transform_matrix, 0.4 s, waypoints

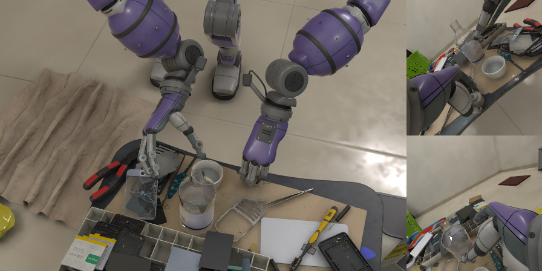R 639 123 374, 58 58 -57, 71 -71 0, 84, tips 15 -3 124, 21 96 126, 4 97 125, -12 97 122. L 548 264 279, 0 1 -100, -99 17 0, 25, tips 15 -26 124, 24 -66 125, 7 -66 124, -10 -40 62. Camera 1307 321 1268, -64 -14 -76, -25 97 2
right matrix: 0.405 0.708 0.579 0.639 0.404 -0.706 0.581 0.123 0.820 -0.001 -0.572 0.374; gripper: 0.084; thumb: 0.015 -0.003 0.124; index: 0.021 0.096 0.126; middle: 0.004 0.097 0.125; ring: -0.012 0.097 0.122
left matrix: -0.167 -0.986 0.000 0.548 -0.986 0.167 0.008 0.264 -0.008 0.002 -1.000 0.279; gripper: 0.025; thumb: 0.015 -0.026 0.124; index: 0.024 -0.066 0.125; middle: 0.007 -0.066 0.124; ring: -0.010 -0.040 0.062

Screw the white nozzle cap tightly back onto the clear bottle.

right matrix: 0.405 0.708 0.579 0.646 0.404 -0.706 0.581 0.130 0.820 -0.001 -0.572 0.369; index: 0.021 0.096 0.125
left matrix: -0.184 -0.983 0.026 0.563 -0.983 0.184 -0.004 0.264 -0.001 -0.026 -1.000 0.325; gripper: 0.010; thumb: 0.018 -0.049 0.117; index: 0.022 -0.053 0.121; middle: 0.005 -0.056 0.120; ring: -0.010 -0.041 0.058
